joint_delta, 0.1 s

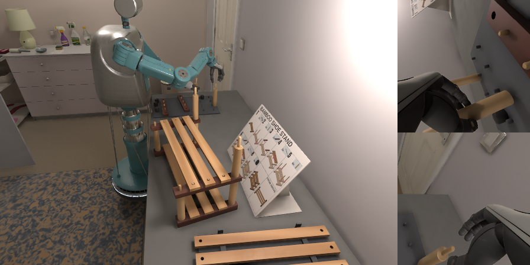R joints 67 8 -56 77 38 -75 25, 592 8 201, 0 0 -100, 88 48 0, 41, tips 15 19 124, 21 75 125, 4 74 125. L joints 36 28 -76 117 -26 -78 12, 462 95 106, 66 49 -57, -62 78 -5, 22, tips 15 -27 124, 21 -63 126, 4 -64 125. Torso joints 336. Base. Camera 242 -1452 767, 13 82 -55, 99 -15 0

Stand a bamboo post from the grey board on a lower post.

Rt500500500i500500500m500500500 L494495482493456493494485t501491498i500506498m500502499 B500500500
